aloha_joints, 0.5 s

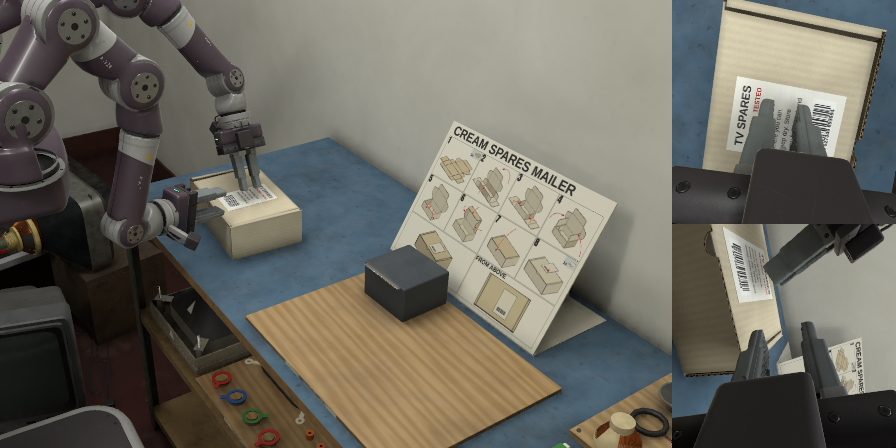R joints -11 40 87 71 -8 -99 -89, 425 -89 890, 94 31 -16, 17 0 98, 32. L joints -14 55 27 63 -137 -37 66, 530 -18 873, 1 -42 -91, -100 3 -3, 19. Torso joints 773. Base. Camera -87 -1448 1673, 44 75 -50, 87 -50 1
[-0.237, 0.955, 0.469, 1.096, -2.388, -0.639, 1.156, 0.20, -0.191, 0.690, 1.523, 1.243, -0.132, -1.720, -1.556, 0.34, 0.773, 0.000, 0.000, 0.000]

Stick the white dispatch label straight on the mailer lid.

[-0.251, 0.904, 0.569, 1.161, -2.267, -0.560, 1.022, 0.20, 0.241, 0.335, 1.441, 1.635, -0.546, -1.425, -1.577, 0.53, 0.773, 0.000, 0.000, 0.000]
